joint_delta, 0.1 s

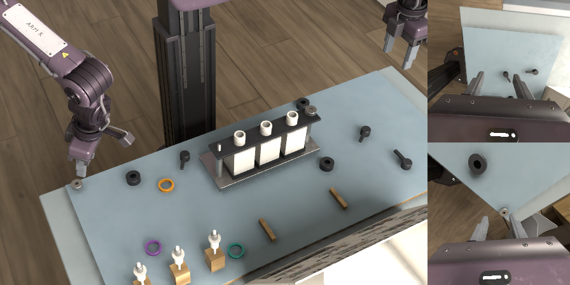R joints 119 84 -139 115 -84 -9 -111, 308 -438 946, -17 -16 -97, 77 -63 -3, 44. L joints 130 63 -132 114 -78 13 45, 429 321 1061, 0 0 -100, 100 -1 0, 60. Torso joints 809. Base. Camera 1178 -545 1933, -60 30 -74, 45 89 -1

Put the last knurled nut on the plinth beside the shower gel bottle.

R474514492453526479501500 L499499500498500500499500 B500500500
